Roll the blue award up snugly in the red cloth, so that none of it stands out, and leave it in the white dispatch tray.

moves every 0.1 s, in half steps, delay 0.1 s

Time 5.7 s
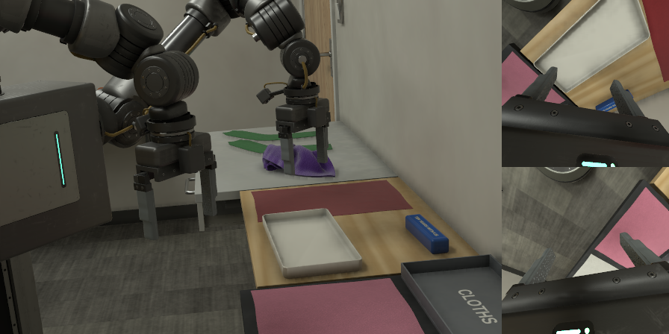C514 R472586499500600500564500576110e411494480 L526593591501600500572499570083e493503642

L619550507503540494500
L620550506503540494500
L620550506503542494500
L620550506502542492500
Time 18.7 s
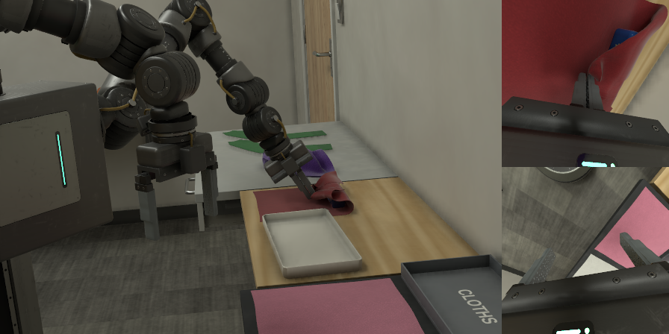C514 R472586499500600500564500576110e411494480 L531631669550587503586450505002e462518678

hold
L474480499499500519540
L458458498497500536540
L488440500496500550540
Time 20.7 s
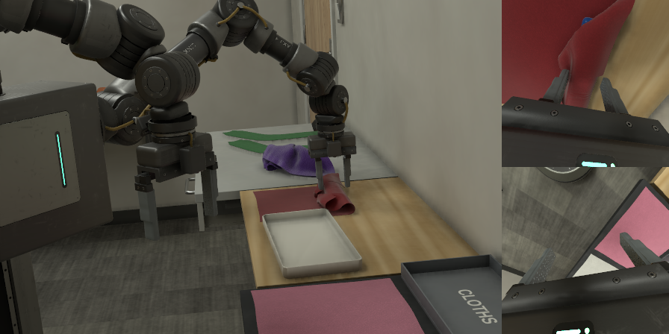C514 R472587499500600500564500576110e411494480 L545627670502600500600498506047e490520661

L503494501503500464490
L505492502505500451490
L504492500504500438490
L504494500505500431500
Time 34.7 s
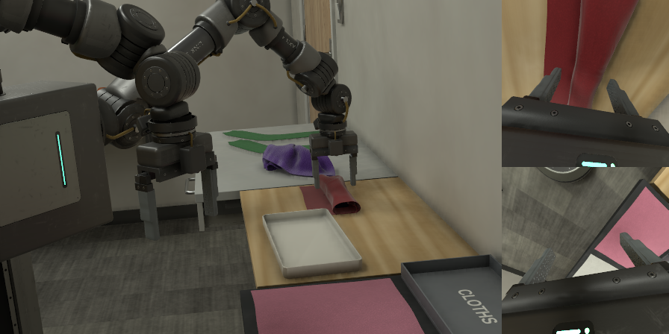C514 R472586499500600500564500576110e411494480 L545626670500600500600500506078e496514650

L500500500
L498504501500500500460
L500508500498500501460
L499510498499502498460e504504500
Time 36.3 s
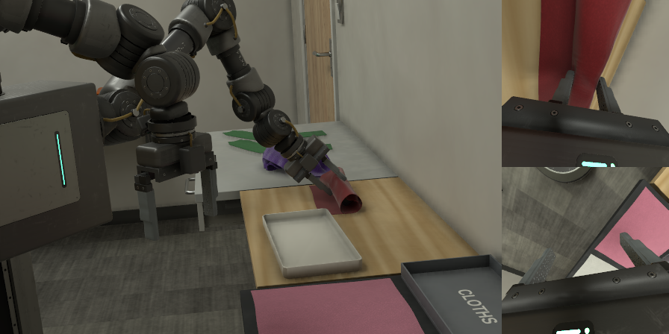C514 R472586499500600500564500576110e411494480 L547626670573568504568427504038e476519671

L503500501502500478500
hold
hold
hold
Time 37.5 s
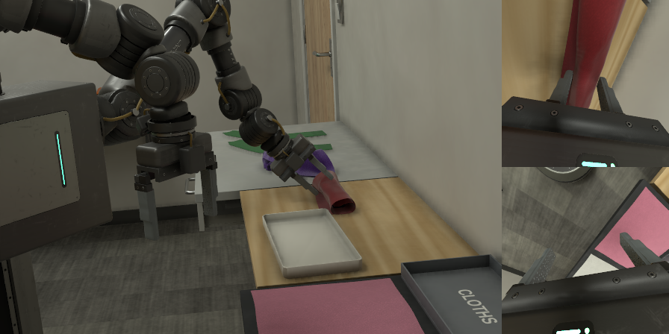C514 R472586499500600500564500576110e411494480 L538625670565575503575434504042e474511668

L490472499499498531500
hold
L500498500499500503500
hold
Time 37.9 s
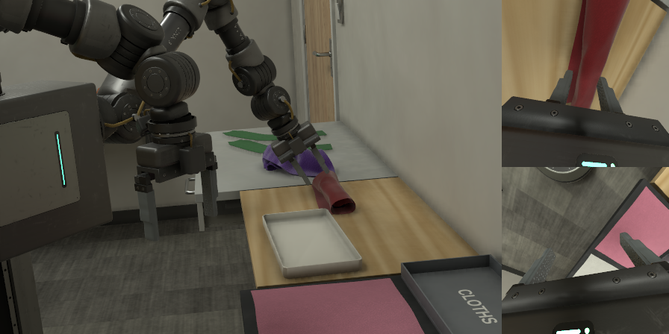C514 R472587499500600500564500576110e411494480 L535620669547588503588453506042e476501658

hold
hold
L513494499499502526536
L527490503497502552500
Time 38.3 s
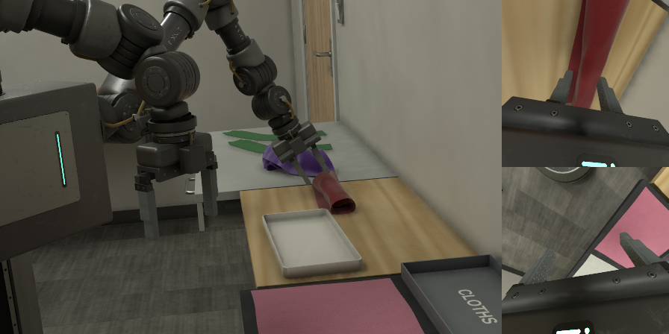C514 R472587499500600500564500576110e411494480 L535620670547588503588453506042e476501658

L540494503497500564500
L541510500498500561500
L527534499497500543500
L512548500498500522500e555554488
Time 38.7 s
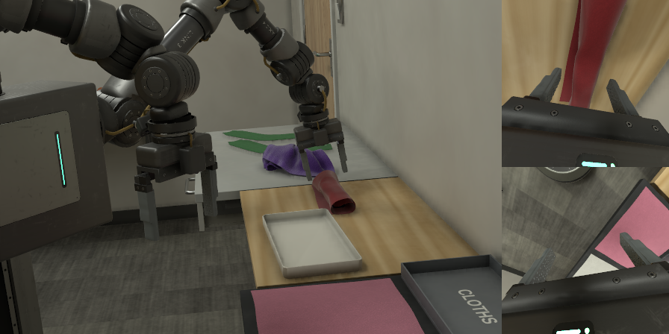C514 R472587499500600500564500576110e411494480 L542619670510599501599490505078e491505647

L500536500499498507500
hold
hold
hold
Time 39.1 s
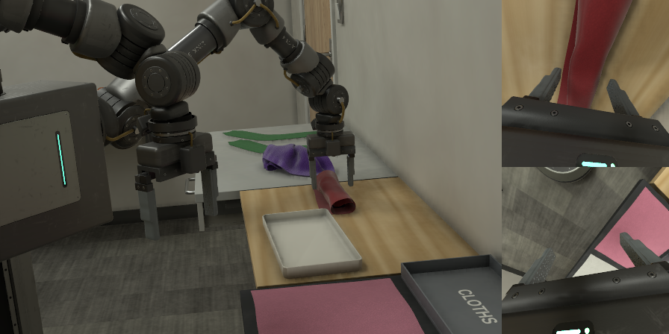C514 R472586499500600500564500576110e411494480 L543626670500600500600500506078e498512646

hold
L500504500500502500460
L500506500500502500460
L500504500500500496460
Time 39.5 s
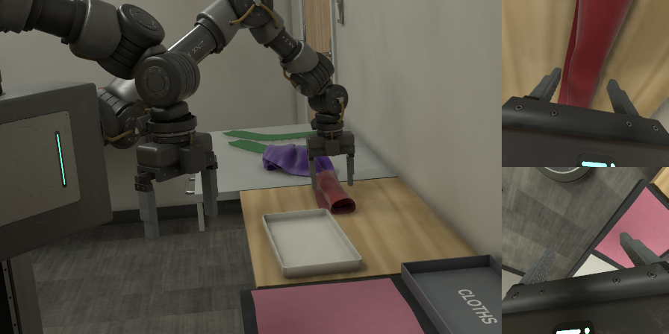C514 R472586499500600500564500576110e411494480 L543626670500600500600500506078e498512646

L500498500500500491460
L500496500500500484460
L503494501501500477490
L504492500503500464490
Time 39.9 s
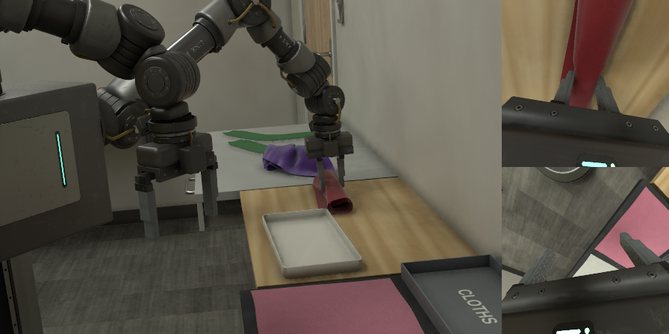C514 R472587499500600500564500576110e411494480 L544627670506600500600494505035e496511647

L507492501505500451490
L507492501504500438490
L507494501503500432500e443508562
L509498500503500427500
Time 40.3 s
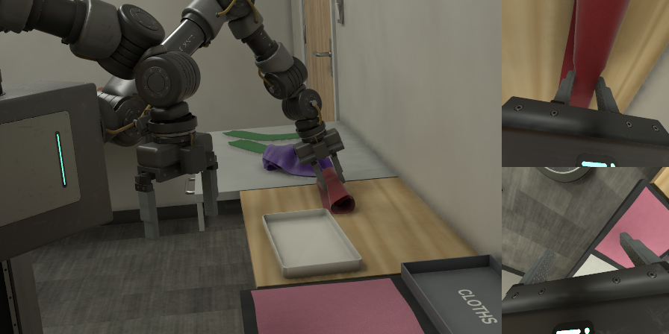C514 R472587499500600500564500576110e411494480 L545626670537593502593463505035e486508655

L510502501505500426500
L508504502505498435500
L506504503505498447500
L504500500503498469500
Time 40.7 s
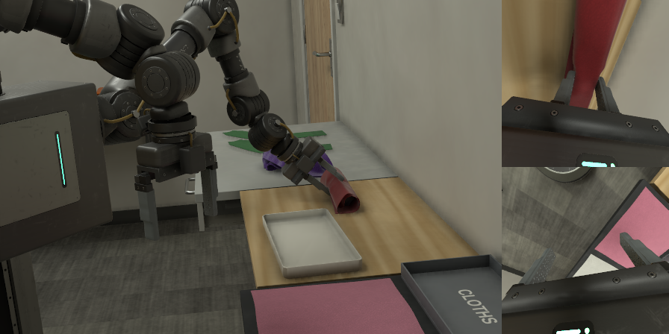C514 R472586499500600500564500576110e411494480 L546626670577564504564423504035e478520671

L502498499
hold
hold
hold
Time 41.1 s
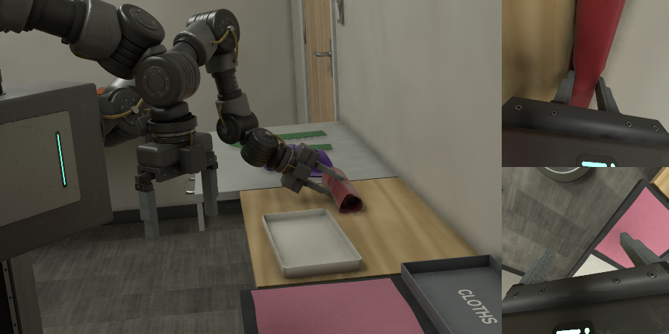C514 R472587499500600500564500576110e411494480 L547627670585553505553415503035e478527675

L490498499499502503510
L480496497498502508504
L469494497498500522500
L460492497498500533500
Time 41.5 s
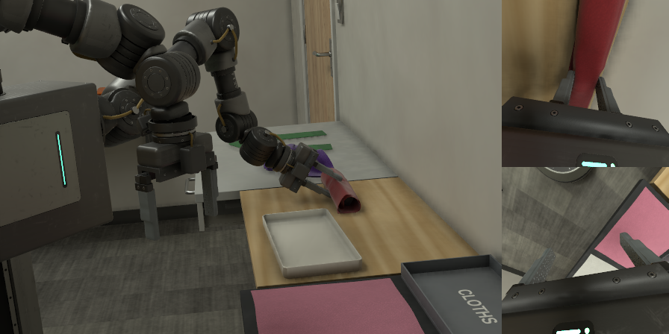C514 R472587499500600500564500576110e411494480 L545626670583555504555417503043e477526674

L455490498498500542500
L457486497497500548500
L470476496496500550500e520416420
L483466498497500548500
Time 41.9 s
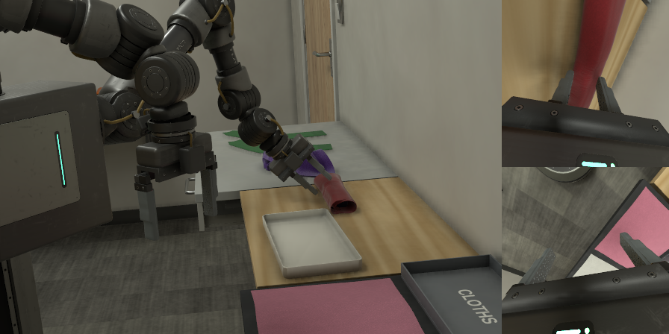C514 R472586499500600500564500576110e411494480 L537624670566575503575434504039e477510665

L493472499500498532500
hold
L498498501499500503500
L499500503
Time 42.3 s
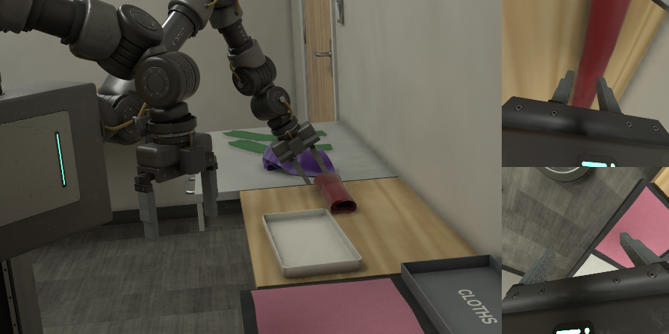C514 R472587499500600500564500576110e411494480 L535620669547588503588453505039e480501654

hold
L509496500499502514539
L523490501497502540500
L538492502497500557500
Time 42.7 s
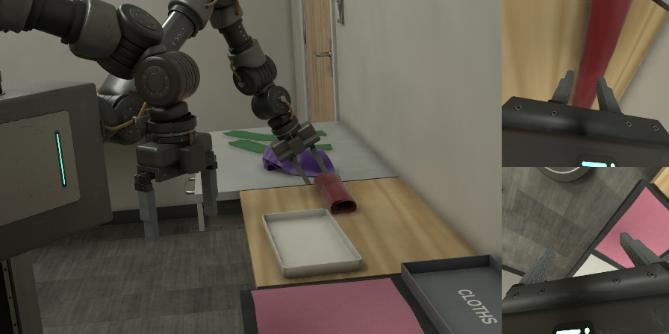C514 R472586499500600500564500576110e411494480 L535620670544590502590456505039e481501653

L548502500496500562500
L541522500497500552500
L522544502497500531500
L503556501499500514500
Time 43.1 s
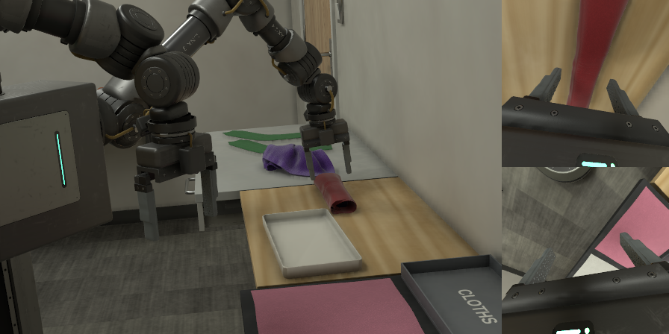C514 R472587499500600500565500576110e411494480 L544620670506600500600494505078e496507643

L498556501
L497542499
L499522498e509514500
hold
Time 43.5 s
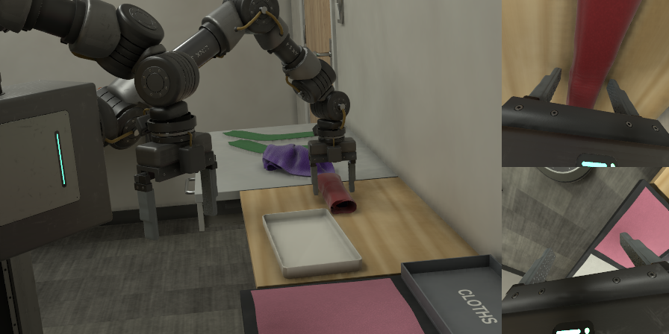C514 R472586499500600500564500576110e411494480 L544631670500600500600500505078e501516645

hold
hold
hold
L500500500
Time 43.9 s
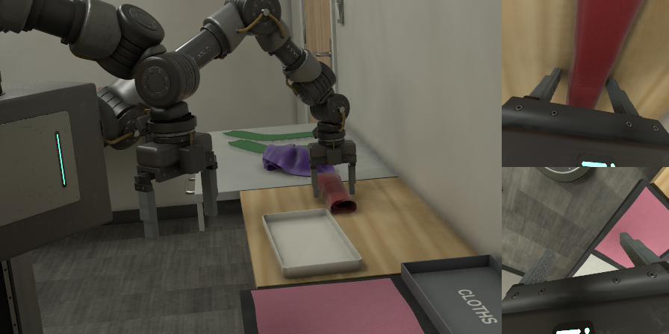C514 R472586499500600500564500576110e411494480 L544631670500600500600500505078e502517644

L500500500500500500460
L500500500500500500460
L498500501500500500460
L500500500500500500460
L500500500500500500490
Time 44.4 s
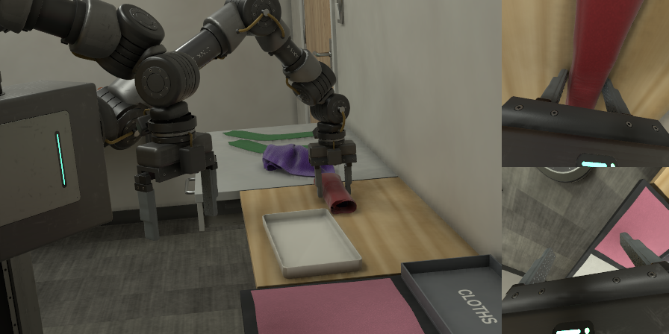C514 R472586499500600500564500576110e411494480 L544632670500600500600500505051e502517644

L500500500500500500490
L500500500500500500490
L500500500500500500490
L500500500500500500490
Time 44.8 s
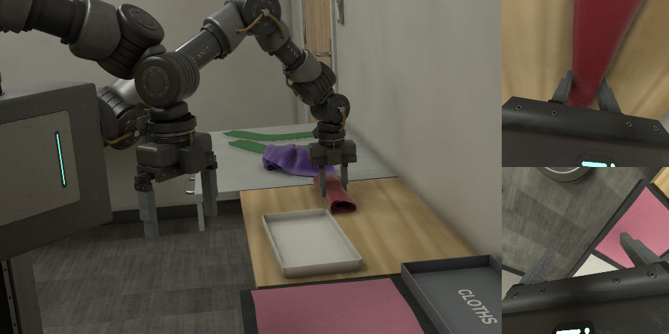C514 R472586499500600500564500576110e411494480 L544632670500600500600500505039e502517644

L500500500500500500490
L500484500502500499490
L500452500
L497422495
L491404489500498500500
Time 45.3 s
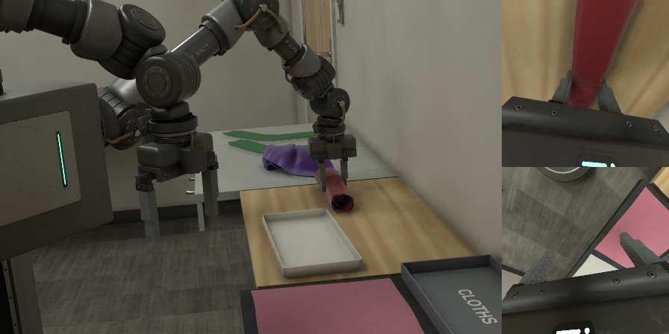C514 R472587499500600500564500576110e411494480 L544626670500600500600500505039e501514643

L479410466499498503500
L464434431498498505500e472432449
L450466399499498507500e473440444
L443488385499498507500e467452470
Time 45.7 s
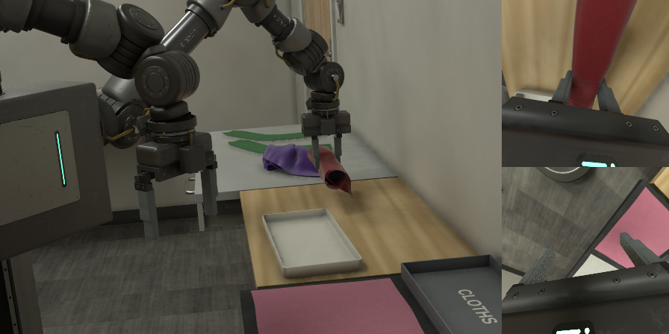C514 R472586499500600500564500576110e411494480 L539611661499600500600501507039e494501637

L439498378499498507500e458466507
L438498381498498508500e459482532
L439500383498498508500e466498546
L439502383498498508500e481514552
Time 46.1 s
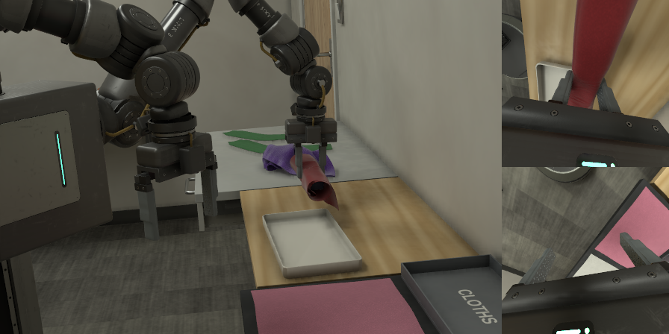C514 R472587499500600500564500576110e411494480 L527610637494600500599506508039e487493635

L439500378499498507500e495530553
L440500380499498507500e513540543
L441500382497498506500e525530509
L440500385497496506500e534514472
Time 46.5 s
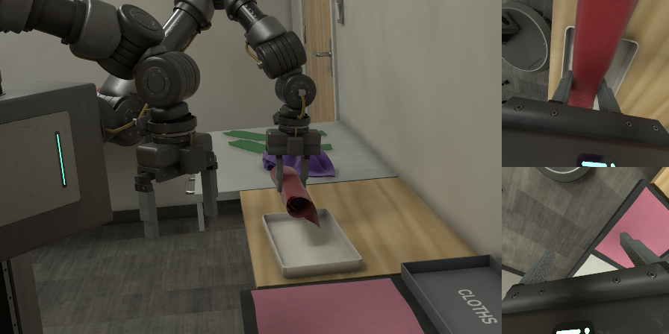C514 R472586499500600500564500576110e411494480 L515611613489599500599511509039e485498645

L444500392498496508500e539514464
L454500409e536512466
L469500440e524508473
L484500472e510502485
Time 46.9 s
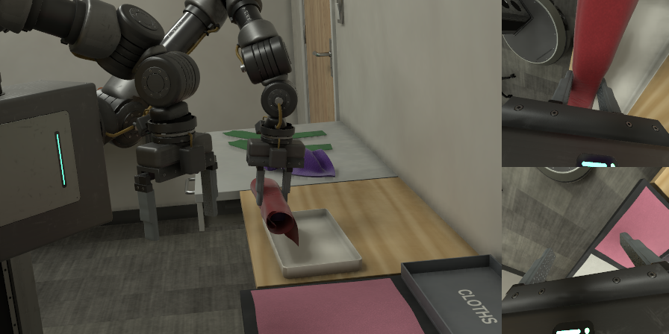C514 R472587499500600500564500576110e411494480 L504611594486599499598514511039e492500639

L496498493499500503500e503500496
hold
hold
hold
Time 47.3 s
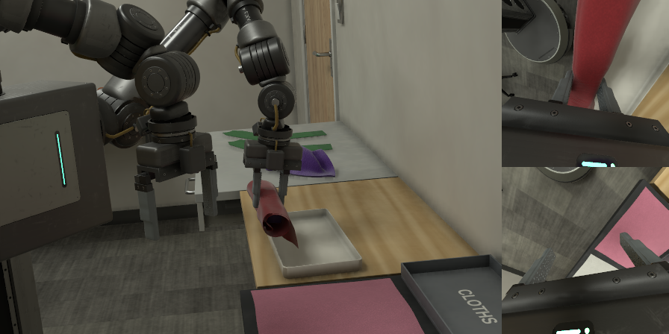C514 R472586499500600500564500576110e411494480 L503611592484599499598516511039e494501637

hold
L514518501
L529538502
L539552504
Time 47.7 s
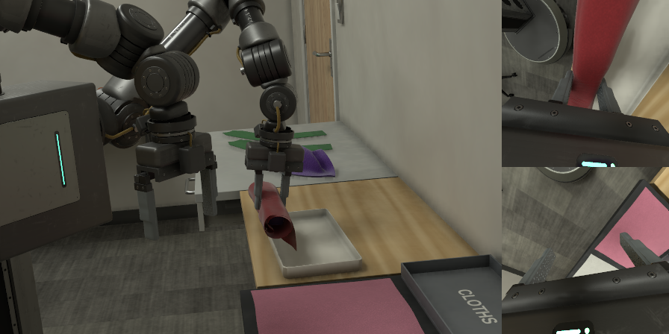C514 R472586499500600500564500576110e411494480 L505613592484599499598516511039e495501637

L541552504499500498500
L544548505
L547542506500500496500
L554536506501500490500
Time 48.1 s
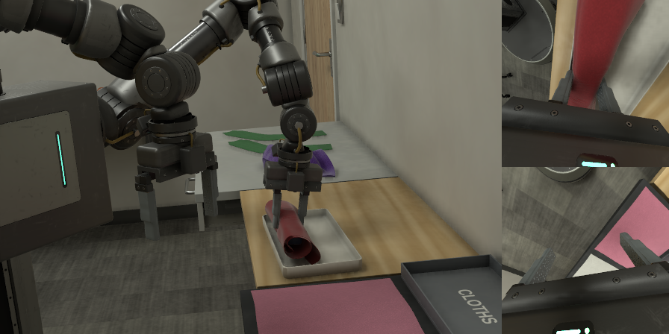C514 R472586499500600500564500576110e411494480 L514624593485599498598515511039e503509634

L558530506503500485500
L557522507503500480500
L549514505502500478500
L530506504500500484500
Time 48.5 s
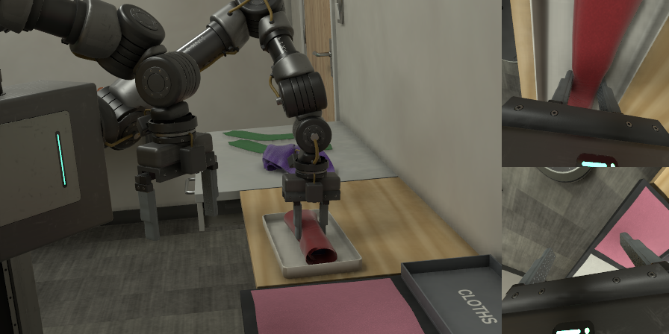C514 R472587499500600500564500576110e411494480 L525630594495600499599505511039e507514632

L512502500501500493500
hold
hold
hold
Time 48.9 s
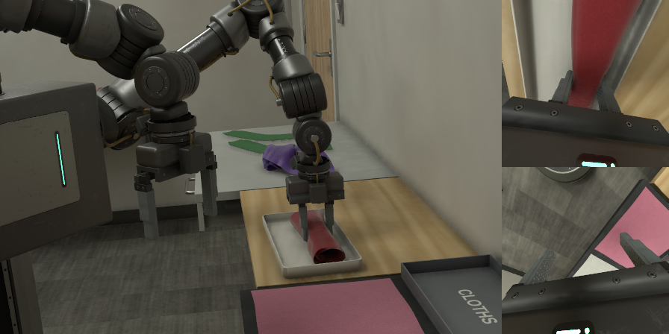C514 R472586499500600500564500576110e411494480 L528630594500600500599500511039e507514631

L500502500500500500523
hold
hold
hold
L498500501
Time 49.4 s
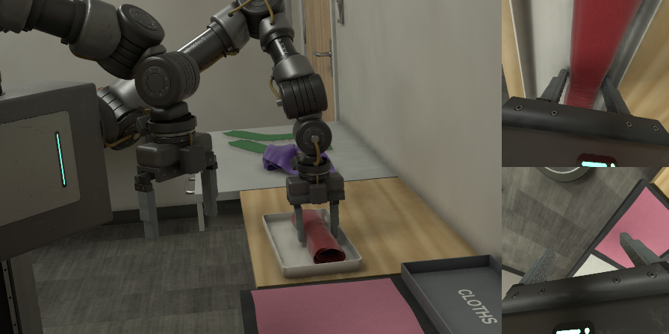C514 R472587499500600500564500576110e411494480 L528631594500600500599500511062e507514631

hold
L498484501
L500456500
L499430498e464450506
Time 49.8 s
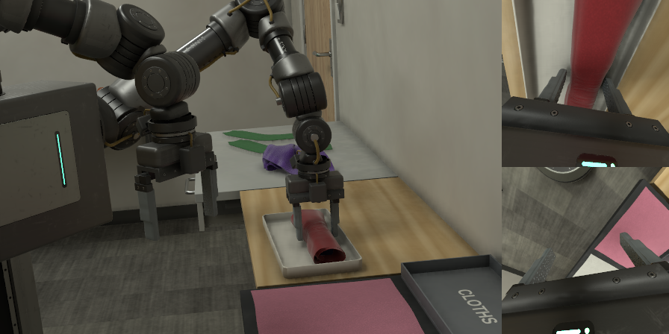C514 R472587499500600500564500576110e411494480 L528629594500600500599500511062e507514632

L495414498
L490404499
L481396499e443456530
L478398498e444462531
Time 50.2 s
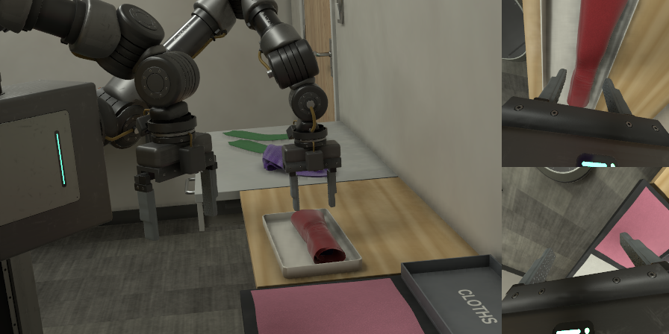C514 R472587499500600500564500576110e411494480 L526611594500600500599500511062e498503634

L477412497e457478533
L483440498e476492523
L492474498
hold
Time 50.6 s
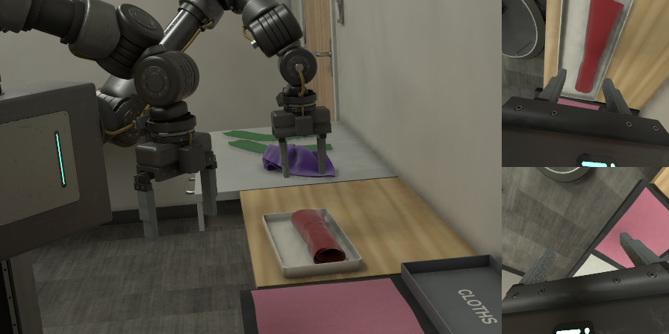C514 R472586499500600500564500576110e411494480 L522595594501600500599499511062e489498640

hold
hold
hold
hold
